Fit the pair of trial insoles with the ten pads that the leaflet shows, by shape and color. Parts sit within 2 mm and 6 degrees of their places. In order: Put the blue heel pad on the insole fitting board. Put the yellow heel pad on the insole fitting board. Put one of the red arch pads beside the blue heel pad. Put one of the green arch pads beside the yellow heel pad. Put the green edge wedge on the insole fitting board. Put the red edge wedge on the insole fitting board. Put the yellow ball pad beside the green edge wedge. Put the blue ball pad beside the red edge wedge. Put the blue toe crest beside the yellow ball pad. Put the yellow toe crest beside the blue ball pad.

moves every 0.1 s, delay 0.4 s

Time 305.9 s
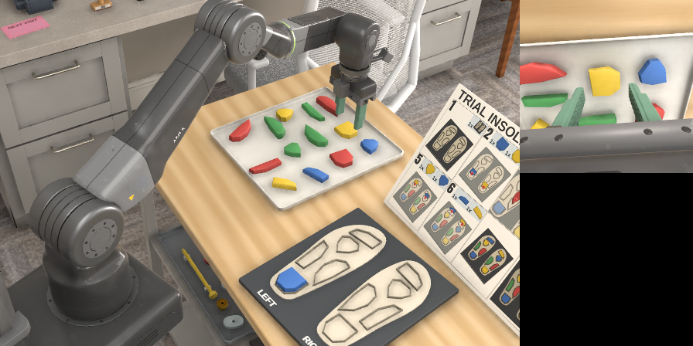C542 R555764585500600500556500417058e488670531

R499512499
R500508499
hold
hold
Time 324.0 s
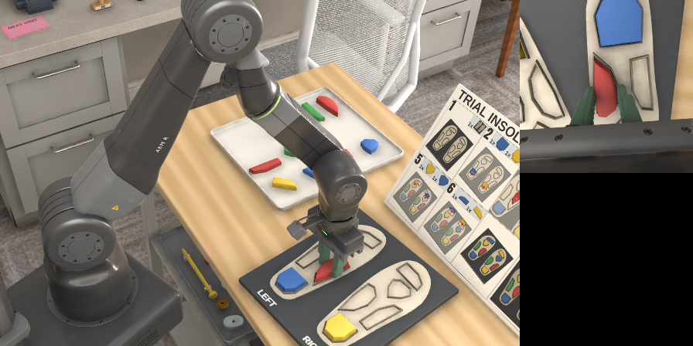C542 R537769475500600500442500581028e488632476

R499496500
R498491500
R498484501
R498480504500498500500
R499484515500493500500
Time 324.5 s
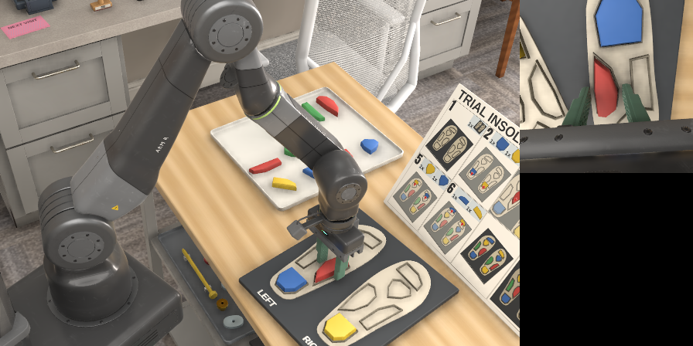C542 R537769475500600500442500581041e488632476

R499491529500487500500
R498497545500481500500
R497499556500476500500
R497499561500473500500
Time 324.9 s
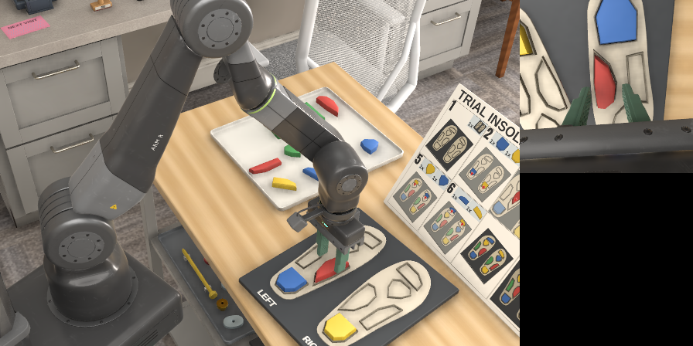C542 R537762477500600500439500580041e482628476

R497499562500473500500
R497499562501473500500
R497500562501472500500
R498499562501472500500
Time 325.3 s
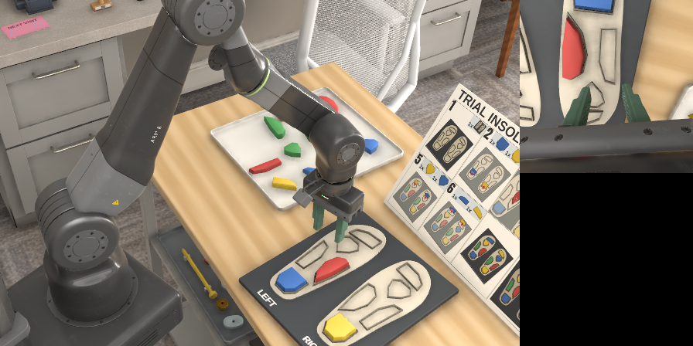C542 R536761497500600499418500557041e480630488

R498499562501473500500
R498499562501473500500
R497500562500473500500
R497500562500473500500
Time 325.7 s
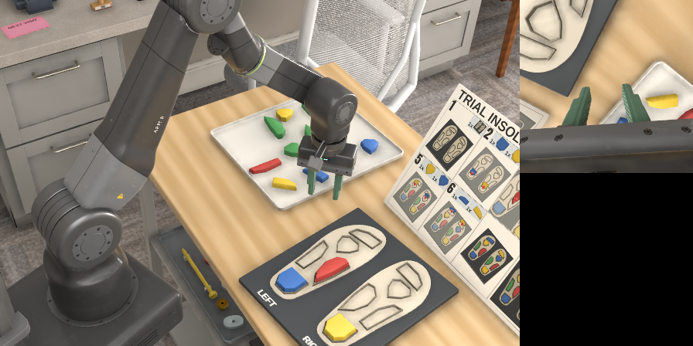C542 R536761525500600499402500518041e478635501

R498501561501473500500
R498504556501475500500
R498508548501479500500
R499507531501486500500
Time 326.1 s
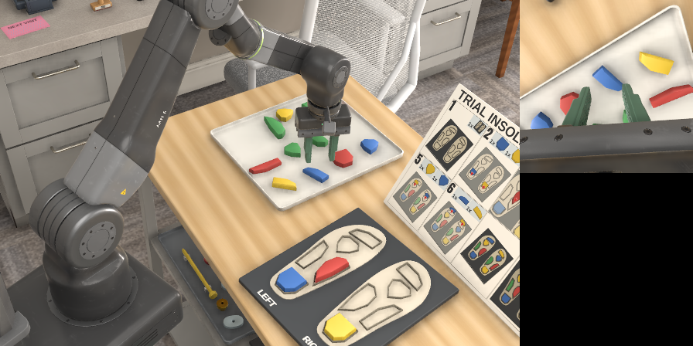C542 R535761553500600499403500476041e477643515

R499505515501493500500
R499501505501497500500
hold
hold
